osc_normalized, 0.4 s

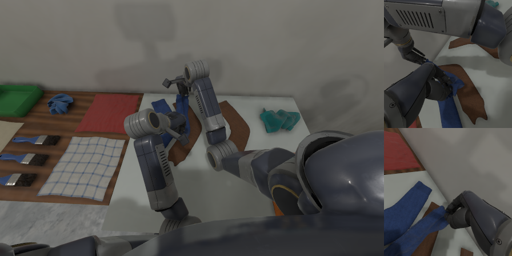R 608 -128 932, 2 0 -100, 99 13 2, 0, tips 14 46 121, 17 58 126, 3 54 124, -12 50 122, -28 52 109. L 401 -59 931, 1 -1 -100, -69 72 -2, 0, tips 16 -44 122, 20 -58 126, 4 -56 124, -12 -51 122, -28 -53 110. Base. Head -17 57. Camera 100 -21 1432, 52 -16 -84, -29 -96 0

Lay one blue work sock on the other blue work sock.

[0.060, 0.185, 0.005, 0.000, 0.000, 0.000, 1.00, 0.000, 0.000, 0.000, 0.000, 0.000, 0.000, 0.000, 0.000, 0.000, 0.000, 0.000, 0.000, 0.000, 0.000, 0.000, 0.064, 0.188, 0.004, 0.000, 0.000, 0.000, 1.00, 0.000, 0.000, 0.000, 0.000, 0.000, 0.000, 0.000, 0.000, 0.000, 0.000, 0.000, 0.000, 0.000, 0.000, 0.000, 0.000, 0.000, 0.000, 0.000, 0.000]
